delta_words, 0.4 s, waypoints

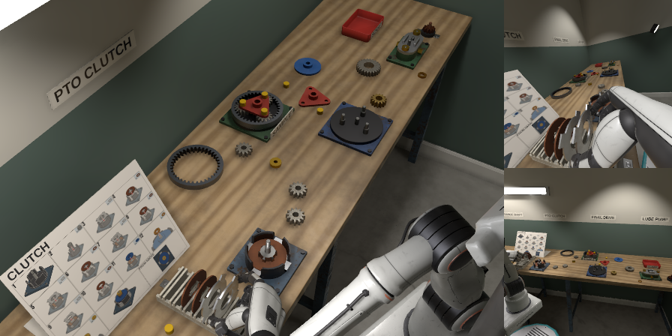R -60 1173 665, -58 67 47, 53 -13 84, 65, tips 21 7 176, 21 127 178, 9 61 97, -14 57 86, -30 57 78. Base. Camera 1275, 0 73 68, 100 0 0

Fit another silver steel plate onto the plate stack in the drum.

R right 51 up 34 away 52 tipnear 9 cw 1 tipright 6 close 15t501510500i501492501m500501494r500502494l500501497 B500500500
